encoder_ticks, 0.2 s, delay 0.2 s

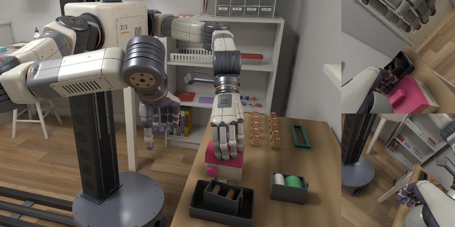R joints 65 68 -54 89 -62 100 97, 464 -363 911, 0 0 -100, -31 95 0, 62, tips 15 8 125, 21 86 125, 4 85 126, -12 86 122, -27 88 110. L joints 86 -9 -94 57 85 -46 -13, 593 -238 852, 20 1 -98, -22 97 -3, 62, tips 14 -11 124, 21 -87 125, 4 -87 125, -13 -85 121, -28 -83 109. Torso joints 590. Base. Camera 784 -842 1218, -46 79 -40, 87 50 0
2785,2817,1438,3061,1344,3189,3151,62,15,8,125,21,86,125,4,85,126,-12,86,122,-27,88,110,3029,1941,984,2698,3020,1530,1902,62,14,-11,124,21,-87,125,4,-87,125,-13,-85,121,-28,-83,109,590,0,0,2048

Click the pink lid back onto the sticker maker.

2785,2813,1437,3054,1343,3191,3147,62,15,8,125,21,86,125,4,85,126,-12,85,122,-27,88,110,3011,1932,980,2676,3017,1535,1887,47,16,-42,118,21,-69,124,4,-77,123,-12,-81,121,-28,-83,109,590,0,0,2048
